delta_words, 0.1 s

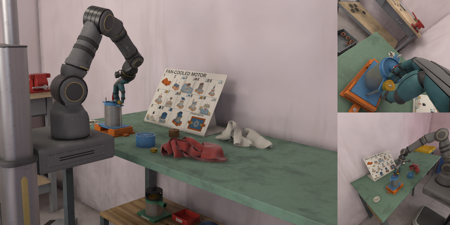R -213 306 1775, 1 100 -1, -58 2 81, 28, tips 12 19 105, 20 60 106, 5 60 105. Base. Camera 463, 0 20 98, 100 -1 0

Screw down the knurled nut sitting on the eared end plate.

R right 2 down 1 near 1 ccw 33 open 1t500500500i500499500m500500500 B500500500
